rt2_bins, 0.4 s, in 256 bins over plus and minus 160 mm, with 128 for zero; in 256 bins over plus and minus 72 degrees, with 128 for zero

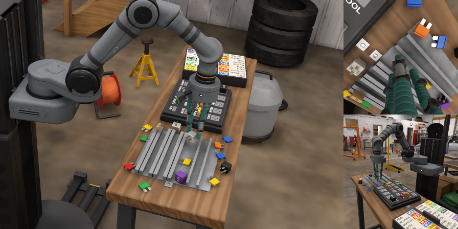R 573 -44 56, 0 -1 -100, 99 -17 0, 33. Base. Camera 499 -1274 927, -1 83 -55, 99 8 11

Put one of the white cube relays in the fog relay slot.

0 133 139 147 118 121 62 194 128 128 128
